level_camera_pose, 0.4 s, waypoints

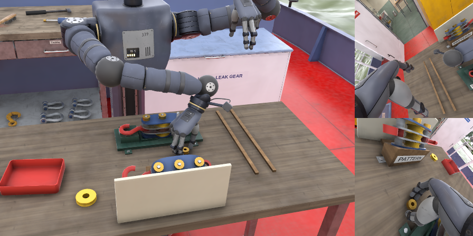R 56 717 932, 0 100 0, -69 -1 -72, 35, tips 15 22 124, 24 73 126, 6 72 125, -10 41 60, -22 40 54. L 226 403 1136, 0 100 0, -36 0 93, 96, tips 15 12 123, 23 -106 124, 6 -106 125, -10 -40 66, -21 -39 60. Base. Camera 734, 2 54 84, 100 -4 0
R514679483500600500431499428035t500500500i500500500m500500500r500500500l500500500 L557601534500600500464500593096t500500500i500500500m500500500r500500500l500500500 B500500500

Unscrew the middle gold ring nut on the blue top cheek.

R514674483500600500429499429036t500499500r500499504l500500503 L556601534
